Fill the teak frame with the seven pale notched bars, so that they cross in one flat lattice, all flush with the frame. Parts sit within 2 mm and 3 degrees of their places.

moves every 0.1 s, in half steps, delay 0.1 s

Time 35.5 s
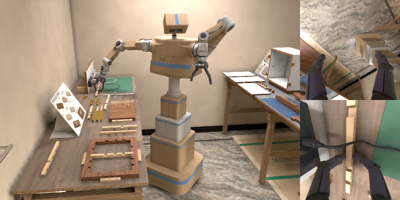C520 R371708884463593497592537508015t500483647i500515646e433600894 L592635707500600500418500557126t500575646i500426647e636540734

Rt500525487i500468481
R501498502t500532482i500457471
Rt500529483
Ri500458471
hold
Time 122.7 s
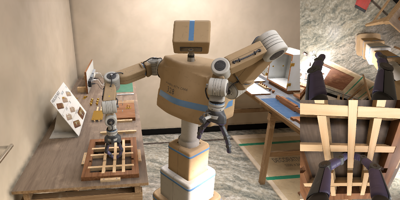C520 R450708580503600502600497508009t500489645i500514645e447609624 L564635490500600500436500577126t500575646i500426647e614541504

Rt500515493i500475487
R502498504t500501500i500499500
Rt500498500i500502500
Rt500497500i500503500
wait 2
R501484502t500494500i500505500
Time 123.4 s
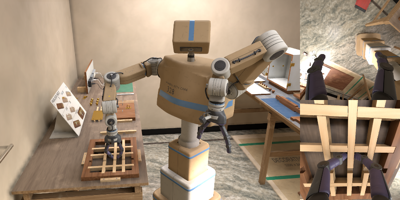C520 R450708580503600502600497508016t500485645i500517646e447609625 L564635490500600500436500577126t500575646i500426647e614541504

R500470504t500492500i500506500
R499448512500504500500i500505501
R500434524500512500500t500496501i500503501
R498434554500530500500e471462553
R498450582500546500500t500499500i500501500e468462580
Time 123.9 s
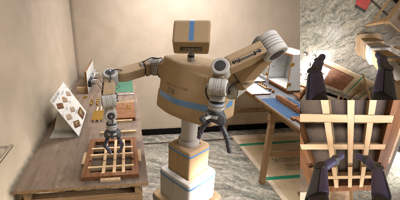C520 R449696583503600502600497501030t500477646i500523647e442602632 L564635490500600500436500577126t500575646i500426647e614541504

R498470602500556500500t500499500e470474590
R498484608500560500500e478488602
R498494608502560499500
R498496606502560499500
R498498606500562500500
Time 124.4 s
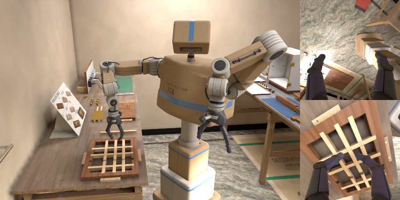C520 R449691610502600500587498451031t500476646i500524647e437599660 L564635490500600500436500577126t500575646i500426647e615541504

R498500608500562500500
R498500608502560499500
R498498606503560501500
R498498606503560501500
R499500604503558501500
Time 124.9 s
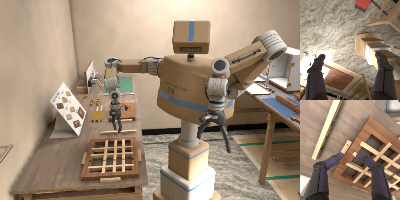C520 R448691638501600499546499411031t500476646i500524647e444599690 L564635490500600500436500577126t500575646i500426647e614541504

R499500595503554501500
R500504583503548501500
R501512550500530500500
R501516522
R500510504
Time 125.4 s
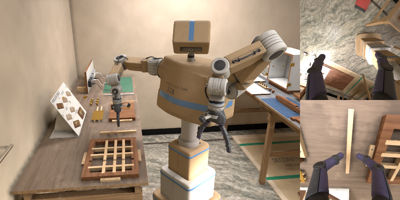C520 R447693658500600499509499400032t500475646i500524646e454600705 L564635490500600500436500577126t500575646i500426647e614541504

hold
hold
hold
hold
R504498498
hold
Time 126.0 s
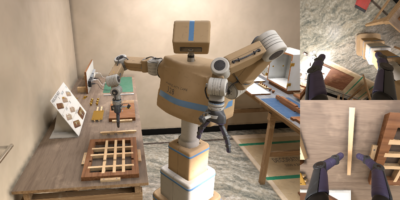C520 R447694659500600500509500400032t500475646i500524646e454600705 L564635490500600500436500577126t500575646i500426647e614541504

R504498498
hold
hold
hold
R503504501501502502500
R503514501
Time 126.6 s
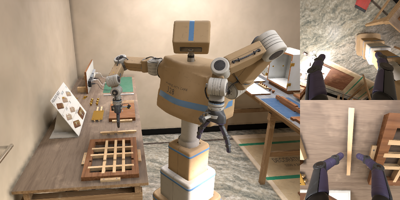C520 R448695658500600500509500400032t500475646i500524646e454600705 L564635490500600500436500577126t500575646i500426647e614541504

R503530501
R503540501
R503542501
R503538501
R503528501
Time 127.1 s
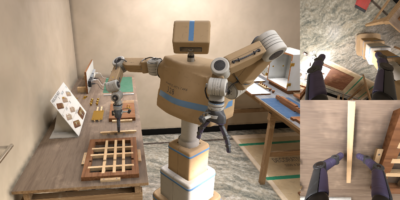C520 R448705658500600500508500400032t500475646i500524646e452603701 L564635490500600500436500577126t500575646i500426647e614541504

R503518501
R503508501
hold
R503498501
hold
Rt500505500i500495500
hold
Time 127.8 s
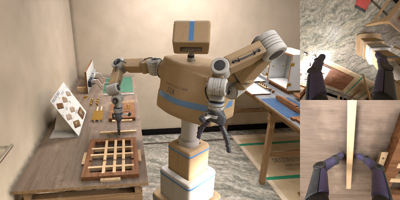C520 R448708658500600500508500400031t500476646i500524646e451604701 L564635490500600500436500577126t500575646i500426647e614541504

Rt500505500
Rt500505500i500495500
Rt500505500i500495500
Rt500505500i500495500
Rt500505500i500495500
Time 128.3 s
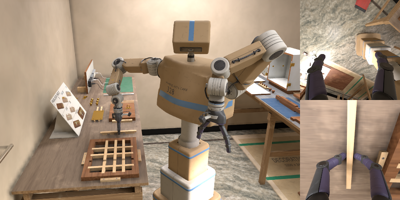C520 R448708658500600500508500400015t500484646i500516647e451604701 L564635490500600500436500577126t500575646i500426647e614541504

Rt500501500i500495500
Rt500512495i500483493
Rt500524487i500467480
Rt500533479i500457467
Rt500531480i500458469
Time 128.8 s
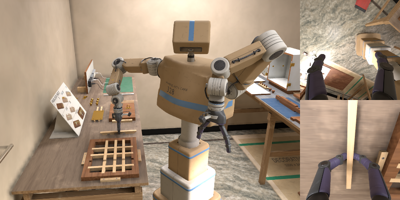C520 R448708658500600500508500400009t500487645i500513646e451604701 L564635490500600500436500577126t500575646i500426647e614541504

Rt500532480i500457469
Rt500531481
hold
R502494499
R502484499
R502470499
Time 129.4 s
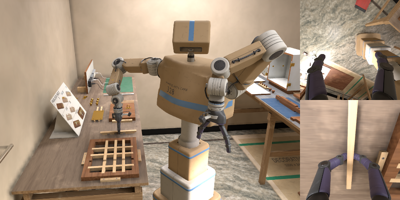C520 R448707658500600500508500400008t500488645i500513646e451604701 L564635490500600500436500577126t500575646i500426647e614541504

R501444497502498499500
R500424491502490499500
R499424470500468500500
R501442449500448500500e470482459
R500462436502436499500
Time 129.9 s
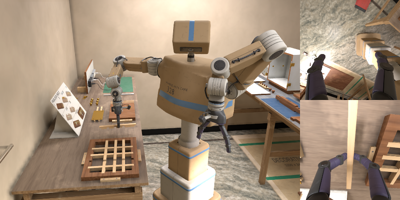C520 R448692654500600500524500403008t500488645i500513646e450599700 L564635490500600500436500577126t500575646i500426647e614541504

R499482435503434501500
R501492434500434500500
R502496436500434500500
R500498436500434500500e472488427
R499498435500434500500e476486427
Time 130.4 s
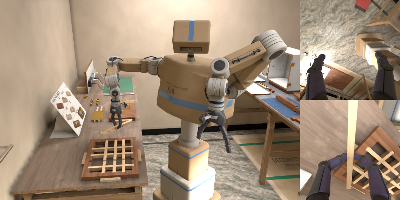C520 R447689636500600501575501434008t500488645i500513646e441598681 L564635490500600500436500577126t500575646i500426647e614541504

R499496435500434500500e481486429
R502496436500434500500
R501496438500434500500
R500498436498432501500
R500498436498434501500
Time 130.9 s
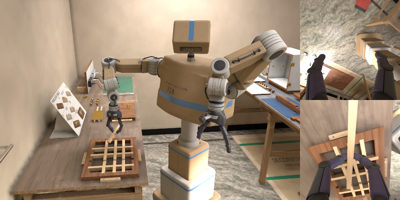C520 R446689619500600501599500490008t500488645i500513646e437596663 L564635490500600500436500577126t500575646i500426647e614541504

R499498435498434501500
R500498436500434500500
R500496436500432500500
R500496436498434501500e508488435
R500498436498434501500
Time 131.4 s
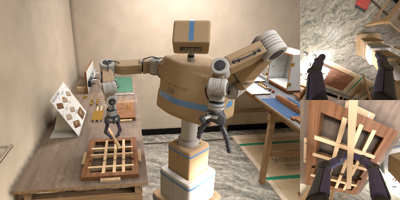C520 R446689601500600501587500550008t500488645i500513646e438595646 L564635490500600500436500577126t500575646i500426647e614541504

R500498436498434501500
R500496436498432501500
R499498439498434501500
R498498437498432501500
R500502436498434501500
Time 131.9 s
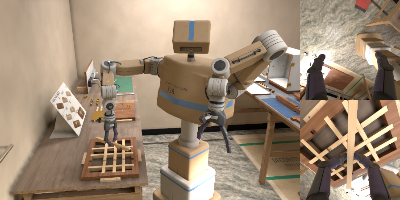C520 R445689584500600500542500591008t500488645i500513646e443593629 L564635490500600500436500577126t500575646i500426647e614541504

R501512438498434501500
R500532447498444501500
R499546459498454501500
R500544480498474501500
R500534496
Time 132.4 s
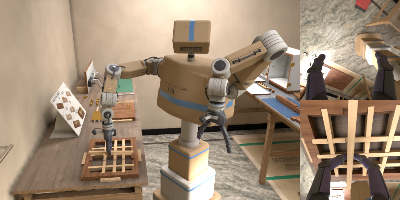C520 R445697569501600500493500600008t500488645i500513646e451598615 L564635490500600500436500577126t500575646i500426647e614541504

R500518504
hold
hold
hold
hold
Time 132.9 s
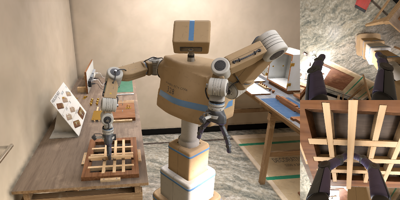C520 R445701569500600499492501600008t500488645i500513646e451600615 L564635490500600500436500577126t500575646i500426647e614541504

hold
R500496504
R499496507
hold
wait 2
R505500502500498500500
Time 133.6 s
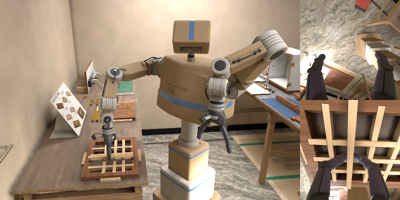C520 R444700570500600499492501600008t500488645i500513646e451600616 L564635490500600500436500577126t500575646i500426647e614541504

R506502504499498498500
R504504505
R502504504
R501506502
R501508502
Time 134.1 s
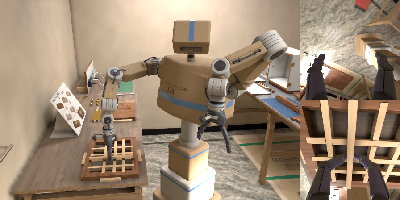C520 R445702570501600499491501600008t500488645i500513646e451601615 L564635490500600500436500577126t500575646i500426647e614541504

R501510502
R503508501
R503506501
R501504502
R499502503
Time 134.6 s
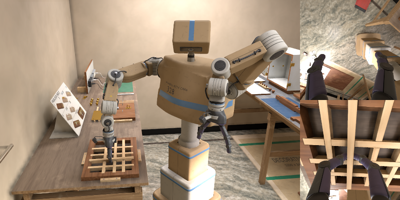C520 R445705569501600499491501600008t500488645i500513646e452603615 L564635490500600500436500577126t500575646i500426647e614541504

R497500503
R498500505
R499500507
R501500506
R503500507
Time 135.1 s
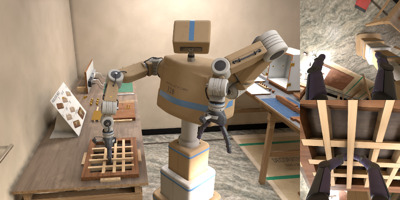C520 R445706570501600499491501600008t500488645i500513646e452604615 L564635490500600500436500577126t500575646i500426647e614541504

R506500504503500501500
R505502502
R504502500504500500500
R502502499504500500500t500530482i500456468
hold
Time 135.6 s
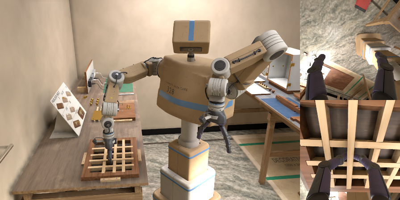C520 R445707569500600502491498600008t500488645i500513646e454605612 L564635490500600500436500577126t500575646i500426647e614541504

R499502503502500499500
R500502504
R502502504
hold
hold
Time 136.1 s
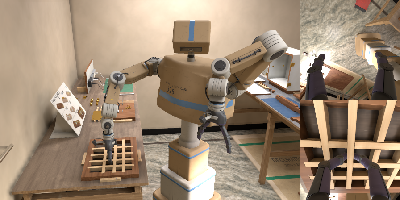C520 R445707569501600503491497600009t500487645i500513646e455606611 L564635490500600500436500577126t500575646i500426647e614541504

Rt500516492i500475487
Rt500501500i500499500
Rt500498500i500502500
R502498504t500496500i500503500
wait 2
R501484502t500495500i500505500
R500466504t500482500i500518500
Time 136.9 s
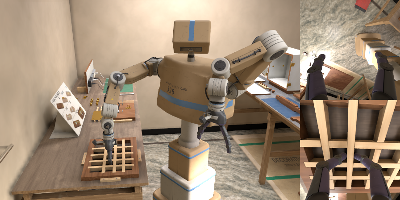C520 R445707569501600503491497600017t500483645i500517646e455605612 L564635490500600500436500577126t500575646i500426647e614541504

R501440508t500480501i500520501
R503420516i500516500
R507410539t500493500
R511412563500500500500
R515424581498500501500
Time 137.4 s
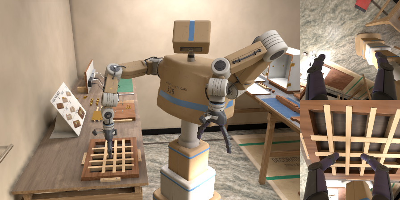C520 R446689574500600502491498600058t500462646i500537647e447590622 L564635490500600500436500577126t500575646i500426647e614541504

R517434591
R516442594499500498500
R516452583499500498500
R512466560
R507478539
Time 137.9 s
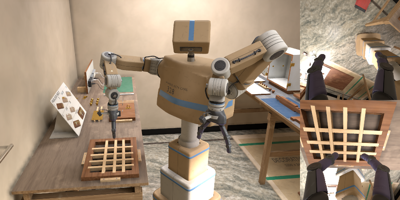C520 R450674596499600499491501600059t500462646i500538646e440581644 L564635490500600500436500577126t500575646i500426647e614541504

R505488520
hold
hold
R501498502
hold
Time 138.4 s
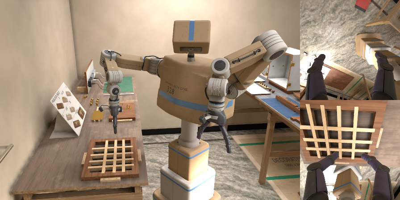C520 R451672599499600500491500600059t500462646i500538646e440580646 L564635490500600500436500577126t500575646i500426647e614541504

hold
hold
R503498501
hold
hold
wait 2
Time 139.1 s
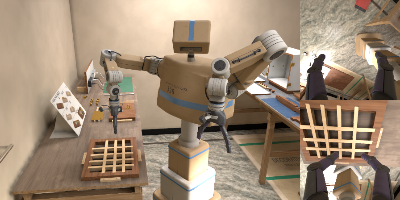C520 R451672599500600500491500600059t500462646i500538646e440580646 L564635490500600500436500577126t500575646i500426647e614541504

hold
hold
hold
hold
hold
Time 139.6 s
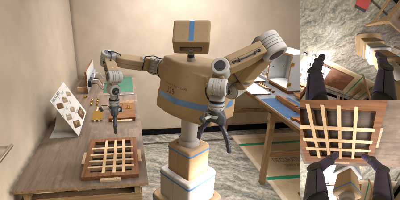C520 R451672599500600500491500600059t500462646i500538646e440580646 L564635490500600500436500577126t500575646i500426647e614541504

done
